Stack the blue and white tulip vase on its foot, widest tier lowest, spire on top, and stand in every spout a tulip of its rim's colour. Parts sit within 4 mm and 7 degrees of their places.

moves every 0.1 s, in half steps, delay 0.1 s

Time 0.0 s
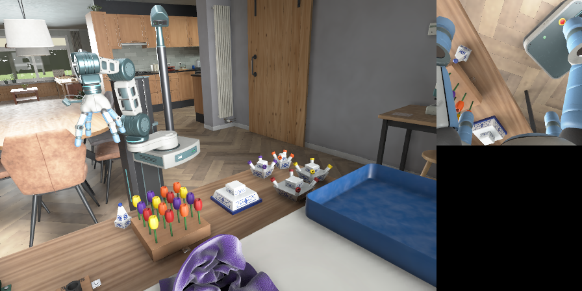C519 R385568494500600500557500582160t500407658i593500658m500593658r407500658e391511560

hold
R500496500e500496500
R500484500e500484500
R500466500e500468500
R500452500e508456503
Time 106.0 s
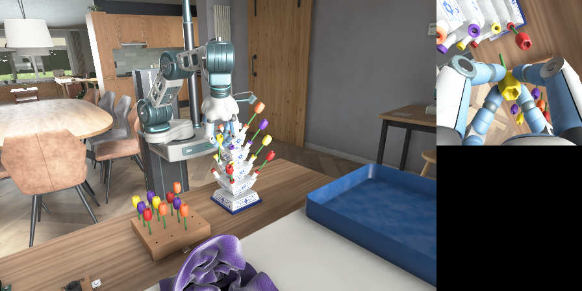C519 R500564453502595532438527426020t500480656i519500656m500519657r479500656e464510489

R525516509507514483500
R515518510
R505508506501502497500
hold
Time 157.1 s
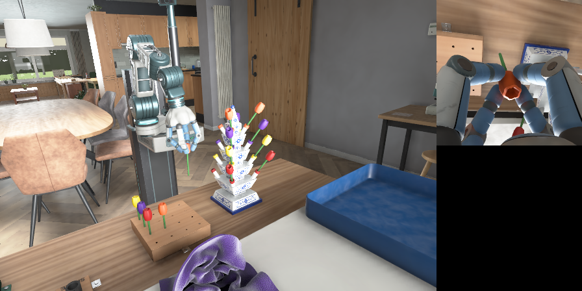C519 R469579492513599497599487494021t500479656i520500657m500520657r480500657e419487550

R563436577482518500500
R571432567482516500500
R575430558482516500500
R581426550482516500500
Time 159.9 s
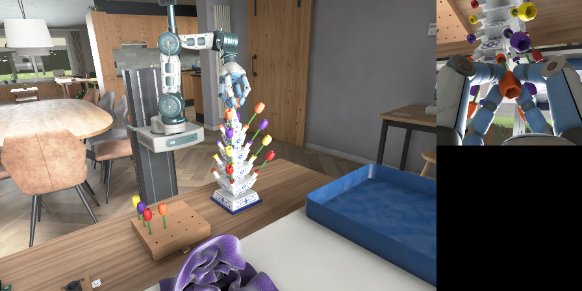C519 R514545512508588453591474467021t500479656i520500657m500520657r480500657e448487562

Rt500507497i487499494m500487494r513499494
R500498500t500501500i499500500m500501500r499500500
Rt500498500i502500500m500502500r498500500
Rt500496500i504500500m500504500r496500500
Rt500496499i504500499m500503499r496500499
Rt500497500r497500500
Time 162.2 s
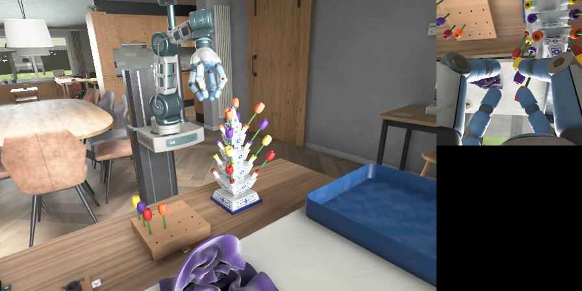C519 R485534482504595469595487472037t500472658i529500658m500528657r471500658e444488551

R434538417510496506500
R436544421512496505500
R439552423511496503500
R441560427510496502500
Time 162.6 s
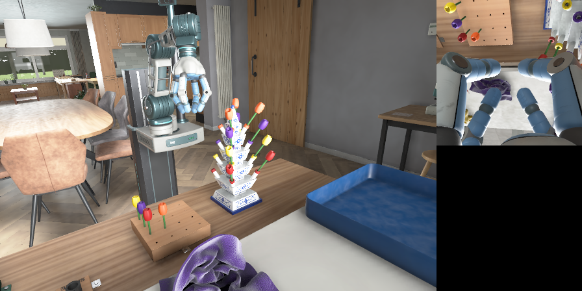C519 R473542467501597477596493474037t500472658i529500658m500529657r471500658e441490541

R442564429510496502500
R446568431510496502500e466540432
R450572431509496500500
R448574435509496500500
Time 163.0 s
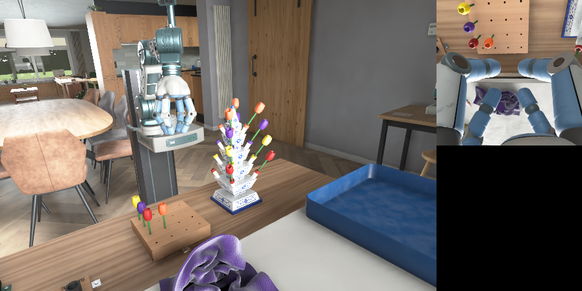C519 R460557451499599486597498477037t500472658i529500658m500529657r471500658e432499524

R451576437509496500500
R457582439509496500500
R453586441508496498500
R454586443508498498500
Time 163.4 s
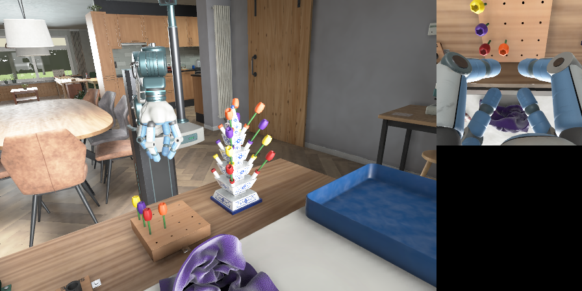C519 R449574439499600493598500480037t500472658i529500658m500529657r471500658e429510510

R458586445508498498500
R468588451506496499500
R472588465504498500500
R484584479
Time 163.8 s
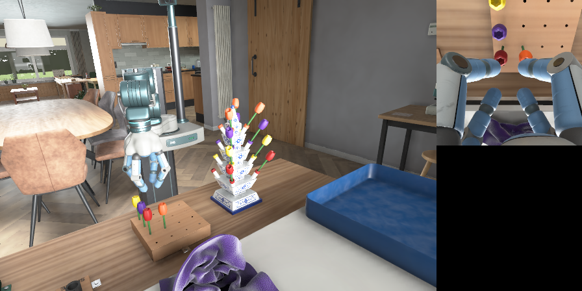C519 R441592428500600499598500482037t500472658i529500658m500529657r471500658e427526499

R495580491500500500500
R499572498t500506500i494500500m500495500r505500500
R499562498e494526497
R500542500t500506500i494500500m500495500r505500500
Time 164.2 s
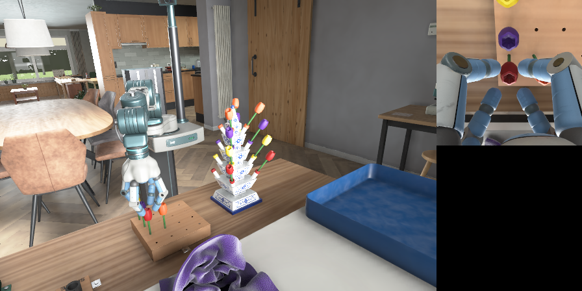C519 R439608427500600501598500482032t500475658i526500658m500526657r473500658e427532496

R500520500t500506500i494500500m500495500r505500500
Rt500506500i494500500m500495500r505500500
Rt500501500i494500500m500498500r505500500
Rt500504498i494500497m500494498r505500498
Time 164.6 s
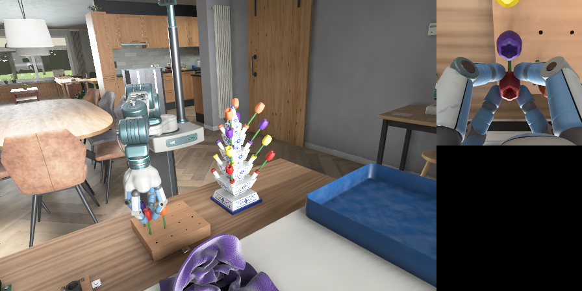C519 R439612426500600500598500482023t500480659i520500659m500523658r478500658e427533496

R500498500t500511494i484500491m500484492r515500492
R502492499t500518491i475500485m500475486r524500486
R500484500t500519490i472500483m500473484r526500484
R500472500t500518490i473500484
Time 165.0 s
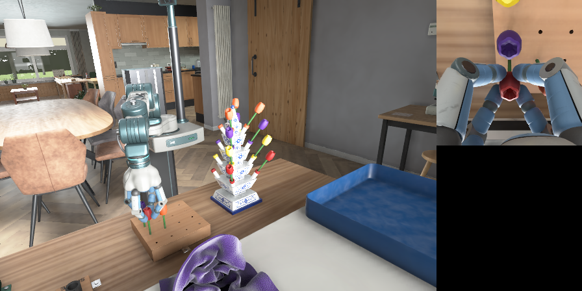C519 R439611426500600500598500482020t500482657i519500658m500521657r480500657e427533496

R500460500
R501436502r525500485
R502420508499498498500
R503426537496488493500t500512494i480500489m500481490r518500490
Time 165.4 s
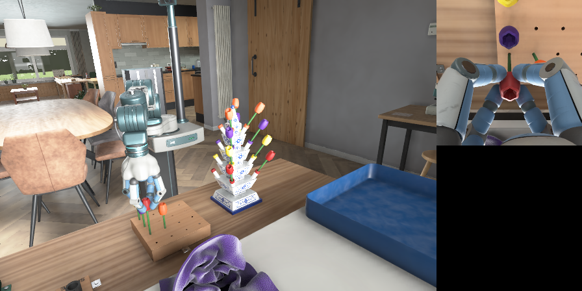C519 R440599427500600499598500482019t500482657i519500658m500521657r480500657e427527498

R506446571495480487500i481500489
R508464597495474482500t500513494i479500489m500480490r519500490
R514476608493470479500t500515492i477500487m500477488r522500488
R521482609492470480500t500517491i474500485m500475486r524500486
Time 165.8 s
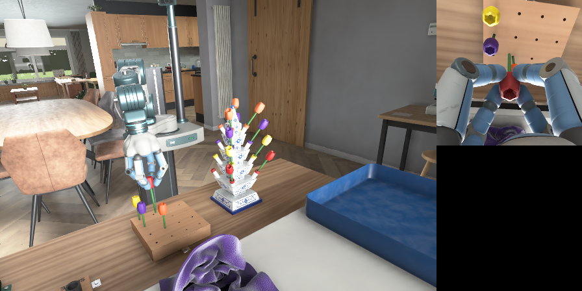C519 R442590444511599495599489500020t500482657i519500658m500521657r480500657e416508514

R523480608491470478500i473500484m500474485r525500485e447444589
R531480606491468478500
R535480601491468478500
R543480599490468481500
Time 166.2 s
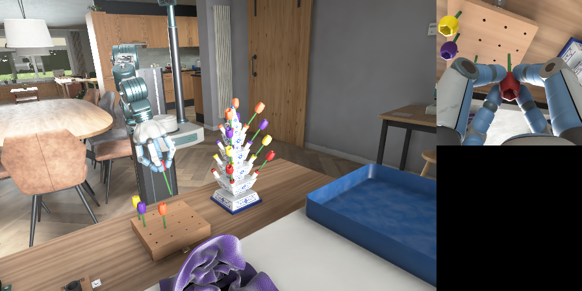C519 R448586465527596491594476522020t500482657i519500658m500521657r480500657e407497532

R548480597490470481500
R553480592489470479500
R557478587487470480500
R564480584485470481500
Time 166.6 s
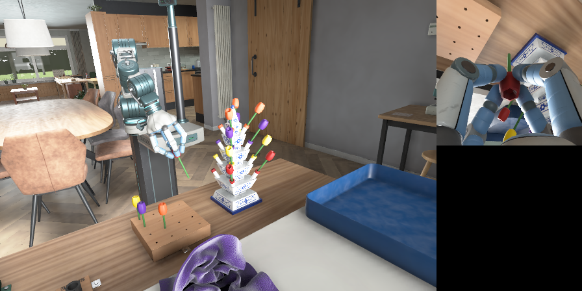C519 R459581484542590490583467544020t500482657i519500658m500521657r480500657e403491547

R565484577486474482500
R555498553491480487500
R542512528495488491500
R523514510
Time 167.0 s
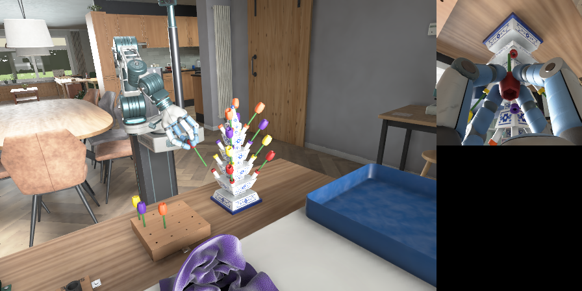C519 R471580495551585490573463558020t500482657i519500658m500521657r480500657e403490552

hold
R500500500
R500500500
hold
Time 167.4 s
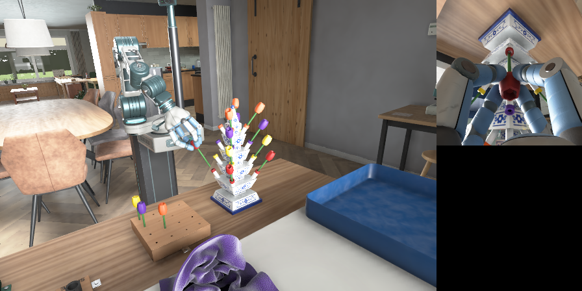C519 R472581496552585490572463558020t500482657i519500658m500521657r480500657e403490552

R503506501
R508514498
R514522497501498497500
R518530495
